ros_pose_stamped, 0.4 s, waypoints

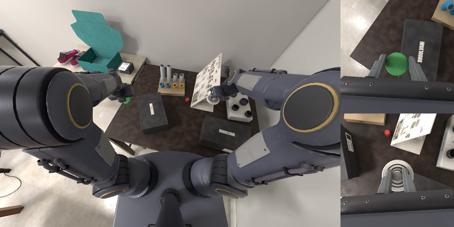R 450 -244 352, 42 5 -91, 14 -99 1, 21. L 449 255 340, 40 11 -91, 28 -96 0, 48. Base. Head 0 59. Camera 40 3 847, 52 0 -86, 0 -100 0
right_pose: {position: {x: 0.4502, y: -0.2437, z: 0.3522}, orientation: {x: -0.974, y: -0.068, z: -0.217, w: 0.012}}
right_gripper: {position: 0.0207}
left_pose: {position: {x: 0.4491, y: 0.2546, z: 0.3399}, orientation: {x: -0.967, y: -0.136, z: -0.213, w: 0.029}}
left_gripper: {position: 0.0477}
base: {forward: 0.0000, left: 0.0000, turn_left: 0.000}
head: {pan: 0.002, tilt: 1.027}

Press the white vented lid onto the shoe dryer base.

right_pose: {position: {x: 0.4505, y: -0.2458, z: 0.3517}, orientation: {x: -0.974, y: -0.067, z: -0.217, w: 0.013}}
right_gripper: {position: 0.0000}
left_pose: {position: {x: 0.4495, y: 0.2526, z: 0.3402}, orientation: {x: -0.967, y: -0.136, z: -0.213, w: 0.029}}
left_gripper: {position: 0.0460}
base: {forward: -0.0098, left: -0.0611, turn_left: -0.146}
